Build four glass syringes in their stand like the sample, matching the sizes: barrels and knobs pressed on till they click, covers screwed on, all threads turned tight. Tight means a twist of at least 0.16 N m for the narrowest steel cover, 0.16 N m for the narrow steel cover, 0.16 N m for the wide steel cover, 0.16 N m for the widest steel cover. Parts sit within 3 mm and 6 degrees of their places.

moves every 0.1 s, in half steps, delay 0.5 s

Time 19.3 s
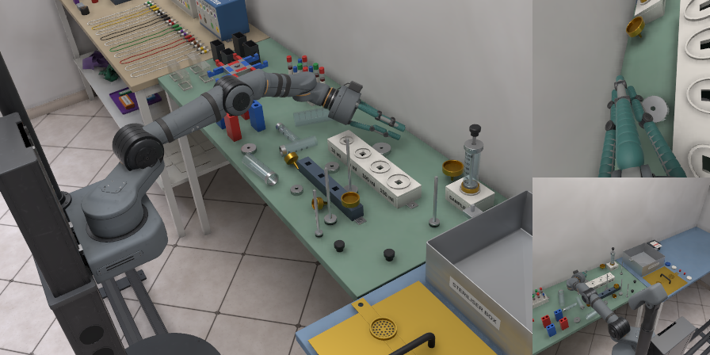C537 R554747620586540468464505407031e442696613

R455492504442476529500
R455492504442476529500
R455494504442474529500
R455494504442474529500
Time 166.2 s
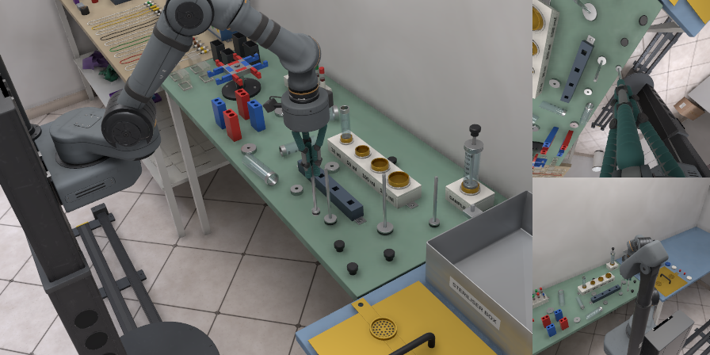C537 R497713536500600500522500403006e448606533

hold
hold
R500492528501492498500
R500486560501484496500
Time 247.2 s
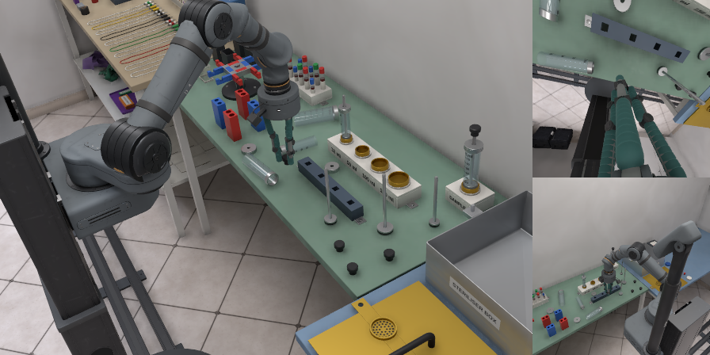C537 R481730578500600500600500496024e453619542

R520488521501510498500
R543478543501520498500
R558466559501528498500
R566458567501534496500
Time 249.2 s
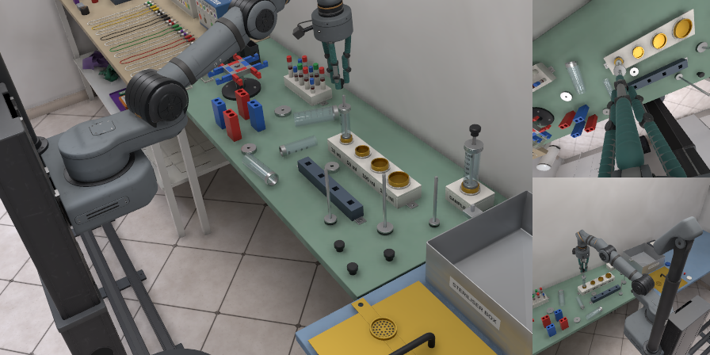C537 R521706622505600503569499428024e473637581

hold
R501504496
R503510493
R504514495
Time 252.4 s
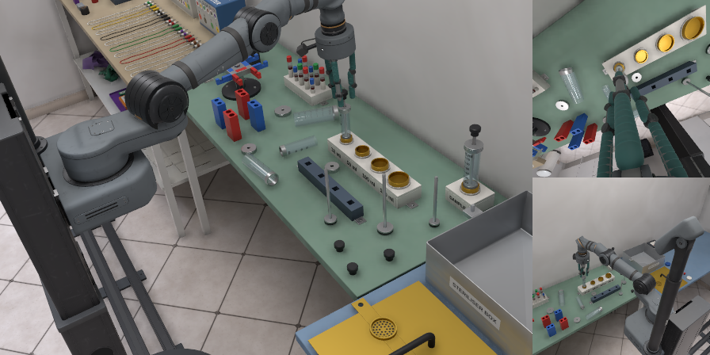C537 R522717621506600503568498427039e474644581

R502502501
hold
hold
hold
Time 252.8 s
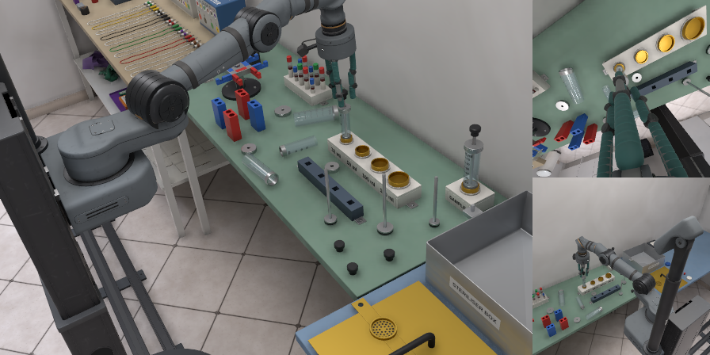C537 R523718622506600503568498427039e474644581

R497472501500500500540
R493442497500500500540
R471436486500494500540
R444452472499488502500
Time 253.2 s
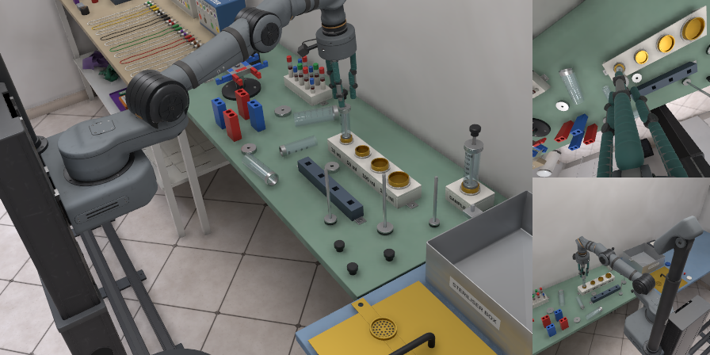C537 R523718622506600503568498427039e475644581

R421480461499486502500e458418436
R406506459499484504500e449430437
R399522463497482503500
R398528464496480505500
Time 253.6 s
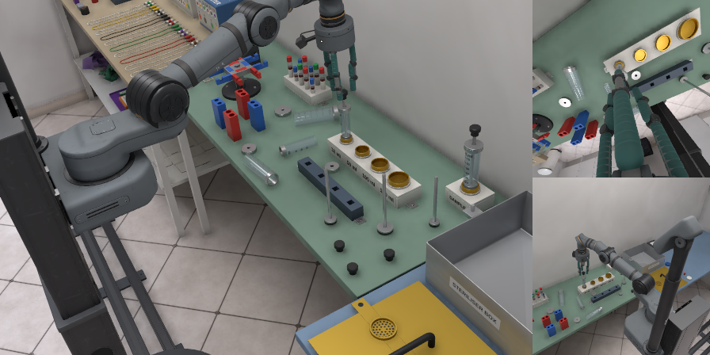C537 R522710621506600503569498427051e474640581

R400532465498480506500
R402536466498482506500
R403538468498482506500
R404538471498482506500
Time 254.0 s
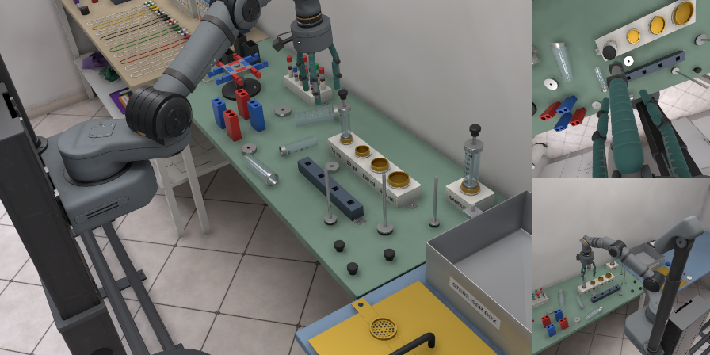C537 R505707613505600503576498436081e466624568

R415534475499484504500e460496482
R426530480499486504500e462502487
R439524487499488504500
R451520494499492504500
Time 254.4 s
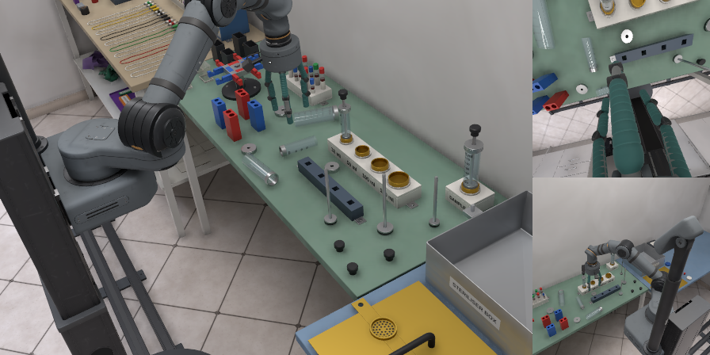C537 R481716604503600501586498449081e452616557

R471512497499496502500
R490504498499498502500
hold
hold
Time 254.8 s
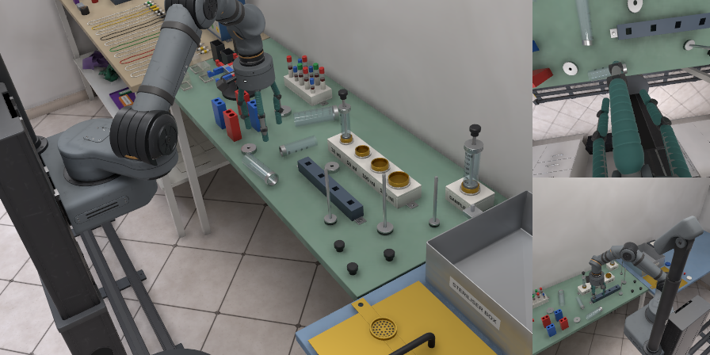C537 R466722599501600501590499457081e445615554

hold
R500508500
R500522500e500522500
R502538501e502536501
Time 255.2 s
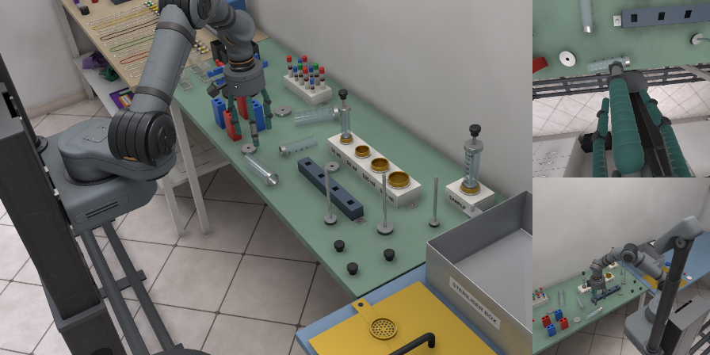C537 R460724598500600500592500460081e442615554

R502550501e502546501
R500550500e501548503
R498548499e500546500
R500544500e500544500
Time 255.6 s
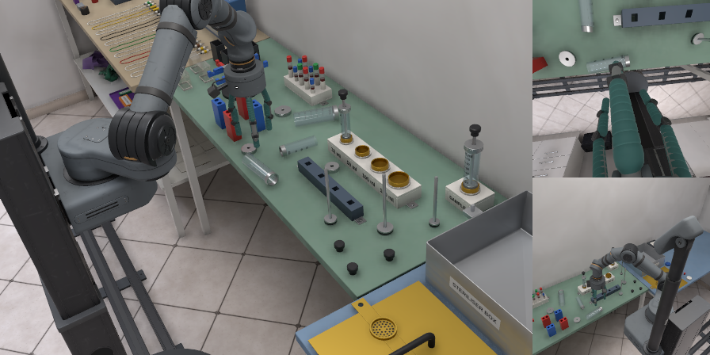C537 R461725598500600500592500460081e442616555

R500542500e500542500
R500540500e499540497
R500542500e499542497
R500536500e499540497
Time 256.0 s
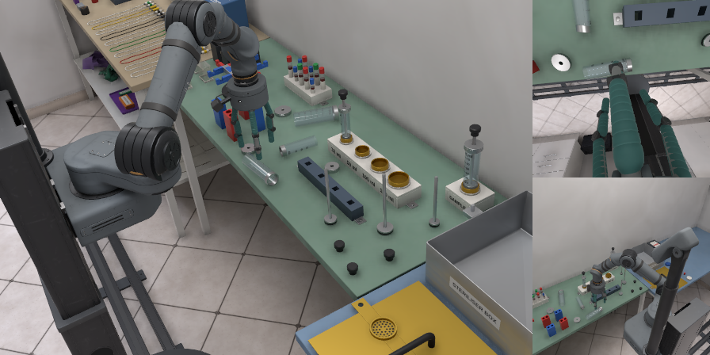C537 R461736598500600500592500460081e443625555

R500522500e498530495
hold
hold
hold
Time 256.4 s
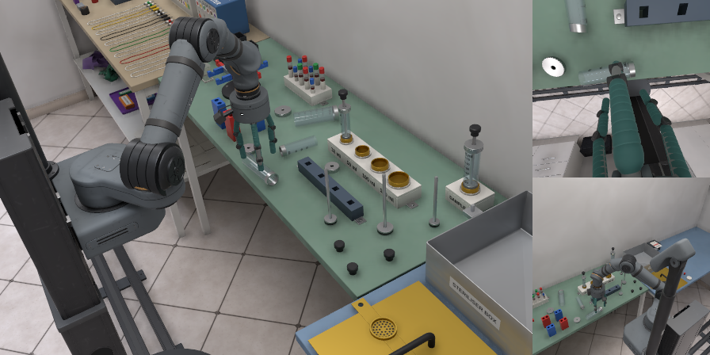C537 R461746598500600500592500460081e442637555

hold
hold
R499518502
R499536504500502500500
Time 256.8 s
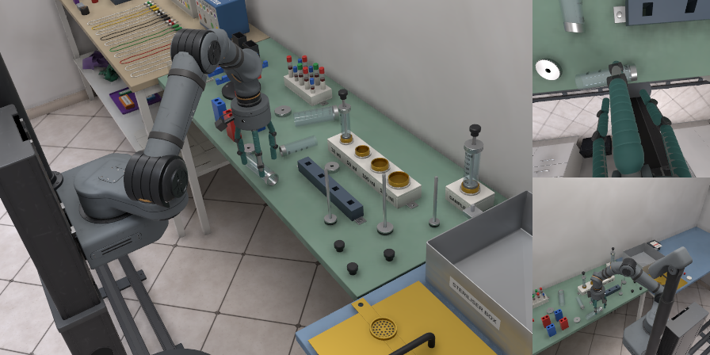C537 R461749598500600500592500460081e442641554

R499542504
R499536502
R498534499
R500532500
R502520501
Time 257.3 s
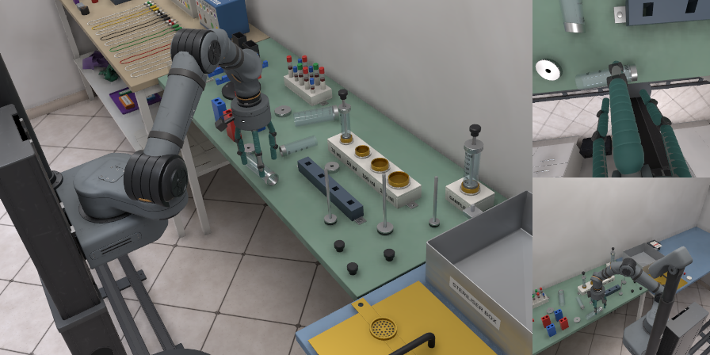C537 R461751599500600500592500460081e443643556

hold
hold
hold
R500500500500500500460
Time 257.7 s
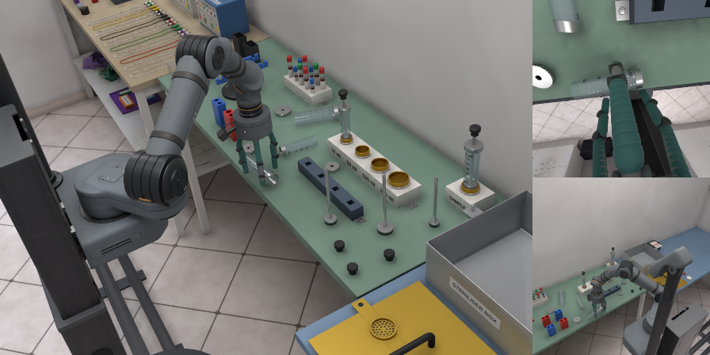C537 R460758599500600500591500459081e443646558

R500500500500500500460
R500500500500500500460
R500500500500500500460
R500500500500500500460
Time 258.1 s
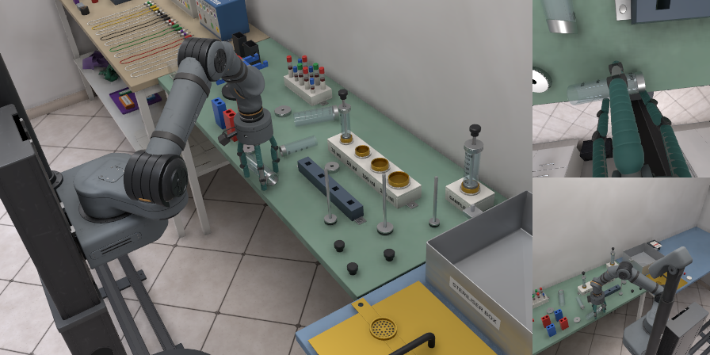C537 R461761599500600500591500459081e444648558

R500500500500500500460
R500500500500500500490
R500500500500500500490
R500500500500500500490
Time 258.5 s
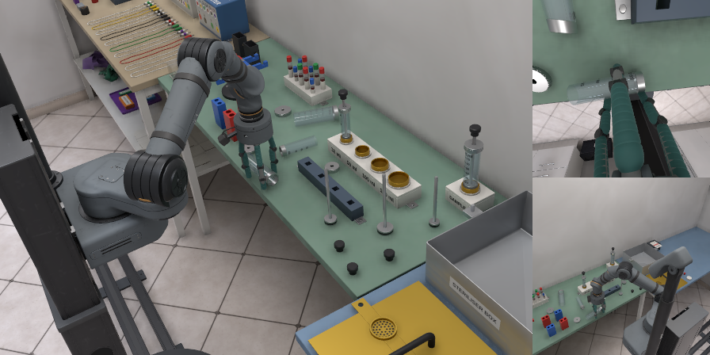C537 R460761599500600500591500459061e444648558

hold
hold
hold
hold
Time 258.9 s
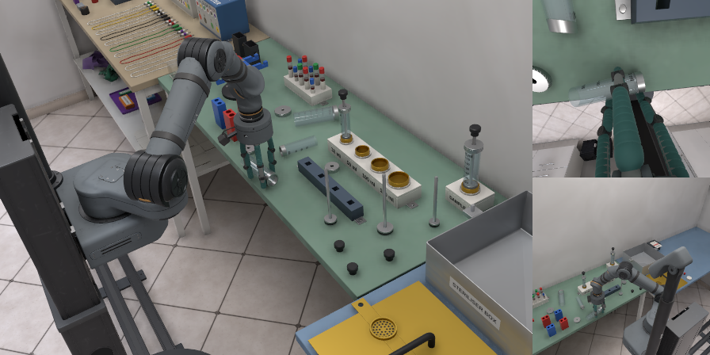C537 R460761599500600500591500459057e444648558

R509470499
R524442494
R558434488
R590442484498500499500
R609446480493498491500
R607450479486494480500
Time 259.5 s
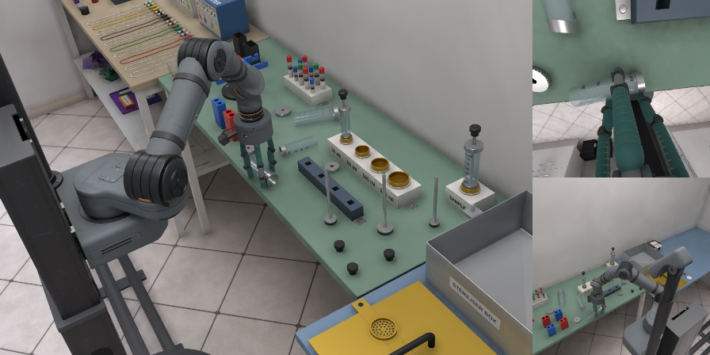C537 R460761599500600500591500459056e444648558

R597454478475488465500
R590458479465486452500
R588458483457484445500e478520556
R590458484455484444500
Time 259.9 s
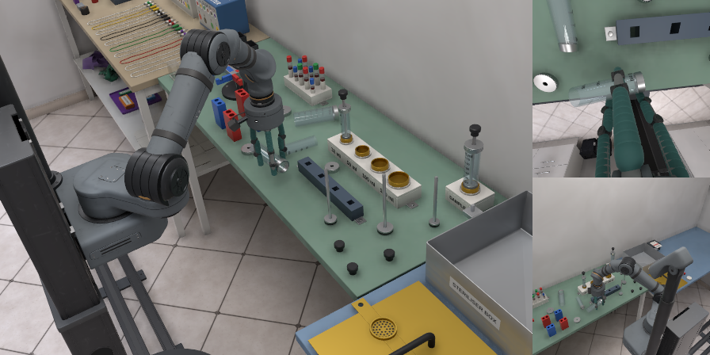C537 R472748597500600500591500460056e449642554

R588458483455484446500
R588458483454486448500
R588456485451488449500
R585458486451488449500
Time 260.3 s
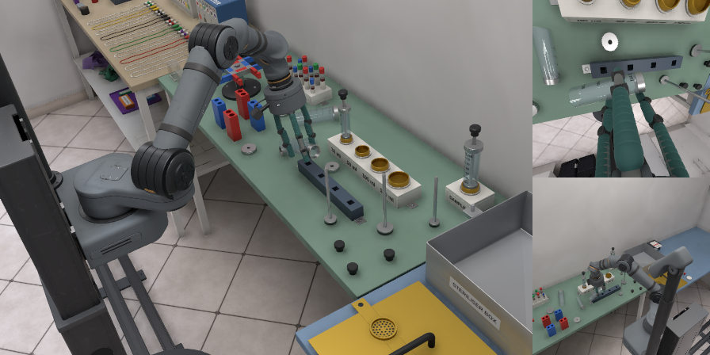C537 R494738592523596485591473468056e451640558

R584460488451490451500
R582466487452492453500
R575476491457492457500
R563490492463494464500
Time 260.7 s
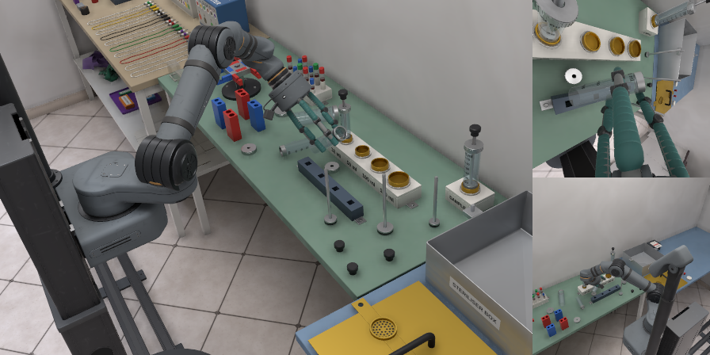C537 R513729589560571462574433492056e449647571

R539512494473496475500
R518530498484496485500
R506524502492496493500
hold
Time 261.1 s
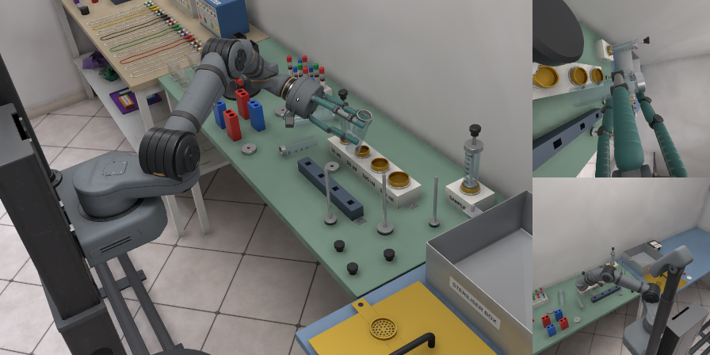C537 R532721586580529448546414523056e453662583

hold
hold
R494514493512500492500
R488526487523500485500
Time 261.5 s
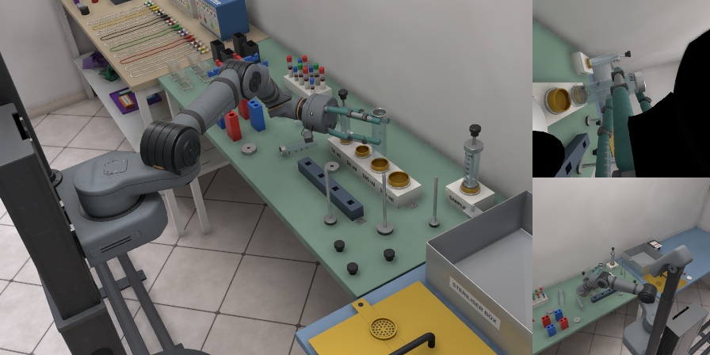C537 R541723584585500447527413542056e459681588

R489524485520500488500
R494516489511500494500
R496508494
R495504496
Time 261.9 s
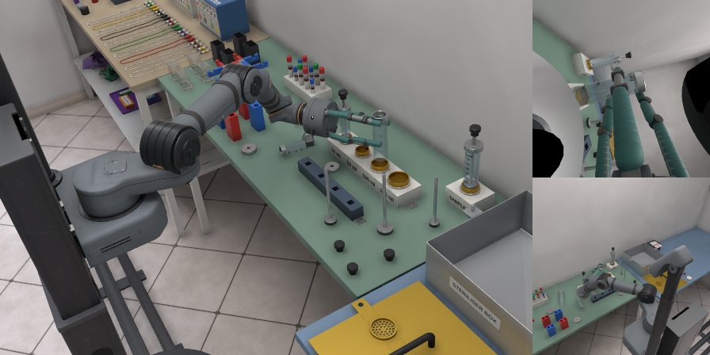C537 R542724584585500447526413542056e459681587

R496504494
R497504497497502503500
R501504503491502507500
R505504509486500509500
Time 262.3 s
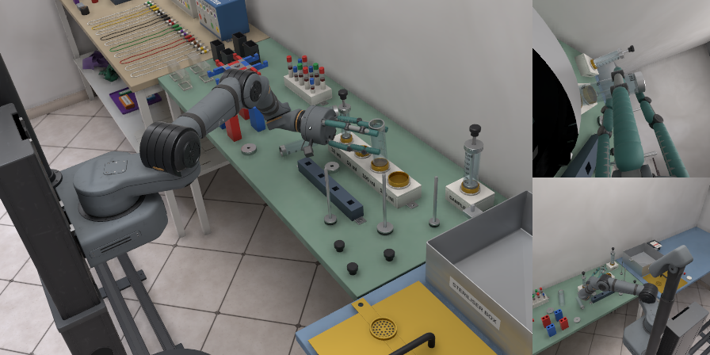C537 R540728582585500448519407531056e458684586

R508502512484500513500
R510502513484500513500
R505504509
hold
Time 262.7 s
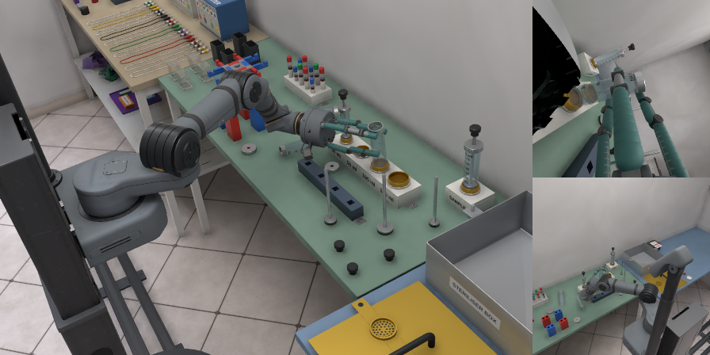C537 R539729581585500447520407531056e458685586

hold
R502508501499500502500
R502514501
R502520501501500503500
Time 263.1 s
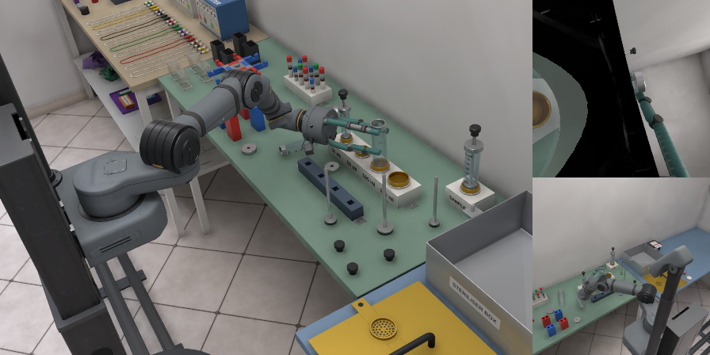C537 R541729583585500447526412540056e459685588

R504524500502500505500
R504528500502500507500
R504530500
hold
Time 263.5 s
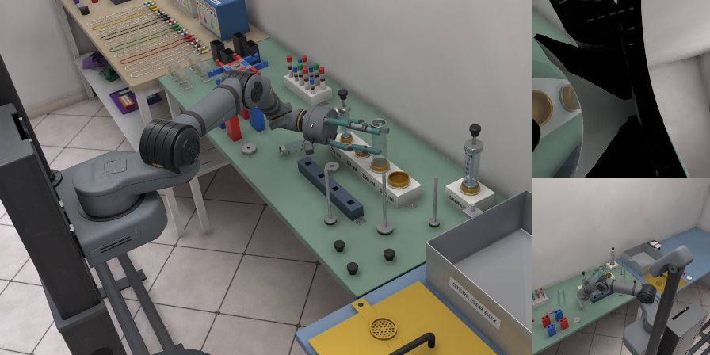C537 R541729584585500447526413541056e459686588

R505530498503500508500
hold
hold
R505532498503500508518
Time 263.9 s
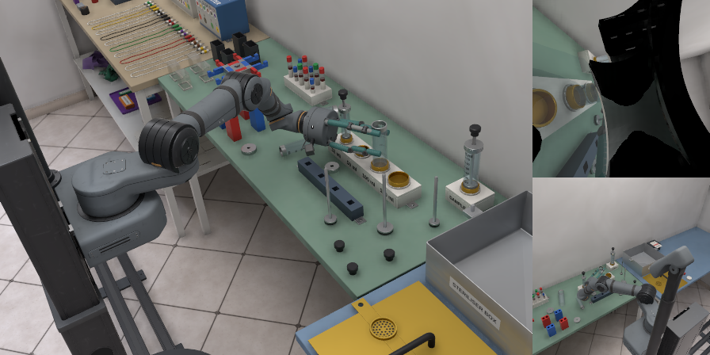C537 R541731584585501447526413541056e459687589

hold
hold
hold
hold
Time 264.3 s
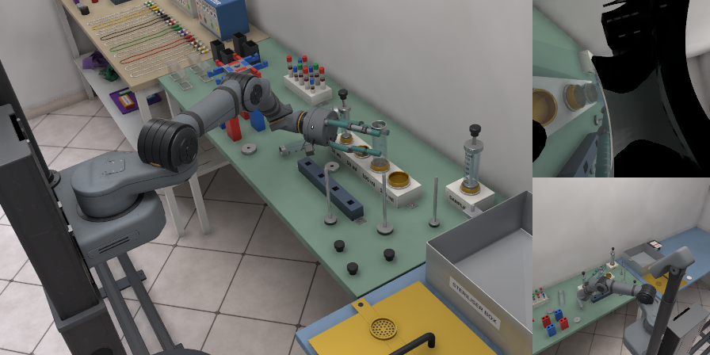C537 R541731584585500447526413541056e459688589

hold
hold
hold
hold
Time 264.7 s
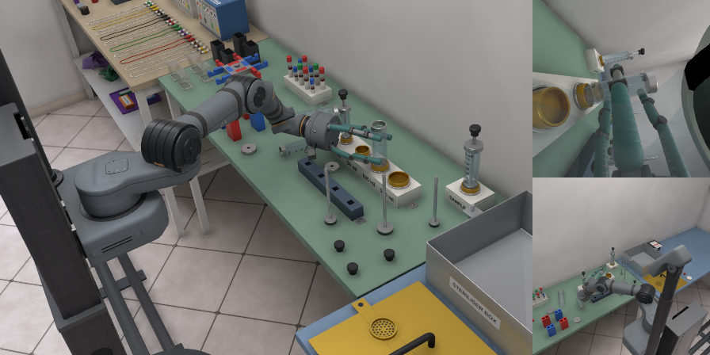C537 R542735583585503447529413541073e459689588

hold
hold
R471498519e480500507
R440494532e463492524
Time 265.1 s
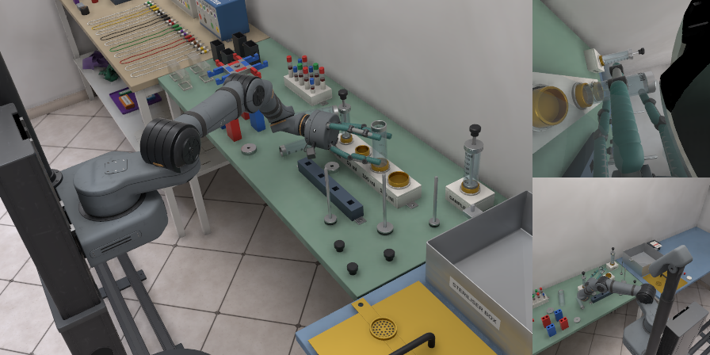C537 R542735583585504447529413540074e459688588

R418476513e456462515
R413460475503500499500
R427456446519502505500
R444456440539506511500
